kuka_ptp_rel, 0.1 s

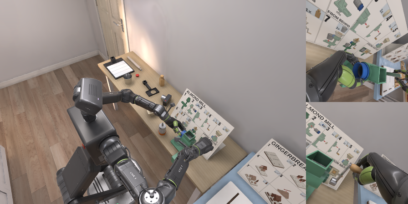R joints 6 108 -17 118 35 -24 75, 500 -421 221, 47 -1 -89, 89 -1 47, 0, tips 17 40 122, 22 51 123, 6 46 63, -10 43 56, -22 42 51. L joints 66 3 -76 82 56 -41 128, 486 -255 145, -17 -97 -18, -76 2 65, 45, tips 15 -15 124, 24 -76 125, 6 -74 125, -10 -43 56, -22 -42 51. Torso joints 356. Base. Camera -35 -654 1166, 38 54 -75, 81 -58 0

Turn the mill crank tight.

R: PTP_REL {A1 -2.22, A2 -0.39, A3 2.07, A4 -0.64, A5 -0.23, A6 -0.13, A7 0.05}
L: PTP_REL {A1 -0.08, A2 -0.01, A3 -0.04, A4 -0.10, A5 0.01, A6 0.11, A7 -0.09}
L: GRIP(30.5)
SET_torso({t1 0.9})
